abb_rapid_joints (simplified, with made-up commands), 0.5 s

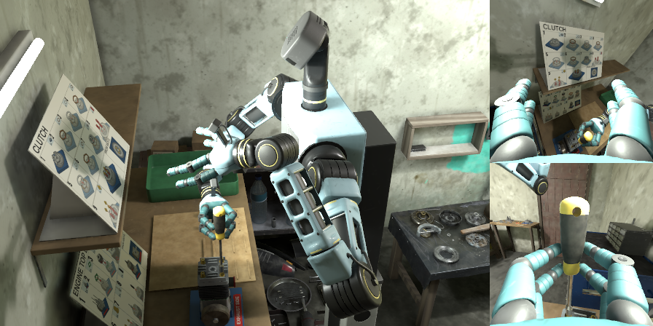R joints 30 43 -69 113 140 -29 -13, 327 77 366, -5 100 -4, 100 5 8, 23, tips 18 -19 129, 19 21 131, -19 17 130, -19 -18 130. L joints 11 70 40 143 -80 68 -58, 384 204 695, 74 -59 -32, -54 -81 23, 112, tips 19 66 131, 19 -66 131, -19 -66 131, -19 66 131. Torso joints 921. Base. Camera 399 1167 1305, -11 -83 -55, -99 16 -3
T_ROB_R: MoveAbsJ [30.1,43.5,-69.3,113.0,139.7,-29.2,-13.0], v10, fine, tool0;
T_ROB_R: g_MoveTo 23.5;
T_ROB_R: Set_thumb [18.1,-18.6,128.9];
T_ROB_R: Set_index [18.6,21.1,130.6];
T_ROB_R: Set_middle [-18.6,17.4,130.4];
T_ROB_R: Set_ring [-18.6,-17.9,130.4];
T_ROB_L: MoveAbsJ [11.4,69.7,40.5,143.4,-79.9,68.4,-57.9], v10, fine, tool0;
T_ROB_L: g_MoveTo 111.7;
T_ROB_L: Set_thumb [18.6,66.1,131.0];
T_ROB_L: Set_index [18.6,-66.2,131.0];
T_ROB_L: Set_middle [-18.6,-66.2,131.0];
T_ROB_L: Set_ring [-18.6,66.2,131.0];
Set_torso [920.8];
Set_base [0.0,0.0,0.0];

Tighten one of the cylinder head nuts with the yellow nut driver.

T_ROB_R: MoveAbsJ [31.2,41.5,-69.4,109.3,140.0,-33.7,-13.4], v30, fine, tool0;
T_ROB_R: g_MoveTo 8.7;
T_ROB_R: Set_thumb [18.4,7.5,115.3];
T_ROB_R: Set_index [19.6,-19.7,103.8];
T_ROB_R: Set_middle [-17.6,-14.7,113.3];
T_ROB_R: Set_ring [-17.6,15.2,112.3];
T_ROB_L: MoveAbsJ [11.3,69.7,40.4,143.3,-80.0,68.3,-58.0], v10, fine, tool0;
Set_base [-0.2,0.1,0.0];
